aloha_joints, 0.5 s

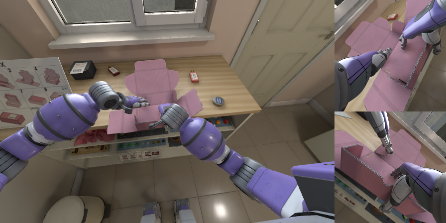R joints 30 16 -43 111 -2 -78 39, 434 -25 874, 6 1 -100, 99 15 6, 96, tips 16 -8 123, 21 106 124, 4 106 126, -13 107 121. L joints 56 42 -59 109 43 -70 28, 451 113 908, -12 7 -99, -87 47 14, 29, tips 56 -104 74, 27 -143 97, 5 -152 103, -17 -145 97. Torso joints 507. Base. Head -6 54. Camera 110 -8 1392, 58 -6 -81, -10 -99 0
[0.984, 0.736, -1.024, 1.894, 0.749, -1.217, 0.497, 0.30, 0.056, -0.104, 0.074, 0.027, -0.143, 0.097, 0.005, -0.152, 0.103, -0.017, -0.145, 0.097, 0.527, 0.283, -0.752, 1.933, -0.033, -1.367, 0.678, 1.00, 0.016, -0.008, 0.123, 0.021, 0.106, 0.124, 0.004, 0.106, 0.126, -0.013, 0.107, 0.121, 0.507, 0.000, 0.000, 0.000, -0.105, 0.945]

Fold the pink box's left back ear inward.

[1.166, 0.762, -0.988, 1.756, 1.116, -1.269, 0.004, 0.30, 0.056, -0.104, 0.074, 0.028, -0.143, 0.097, 0.004, -0.153, 0.102, -0.017, -0.145, 0.097, 0.539, 0.275, -0.747, 1.886, 0.009, -1.377, 0.663, 1.00, 0.015, -0.008, 0.123, 0.021, 0.106, 0.124, 0.005, 0.106, 0.127, -0.012, 0.107, 0.121, 0.506, 0.000, 0.000, 0.000, -0.104, 0.945]
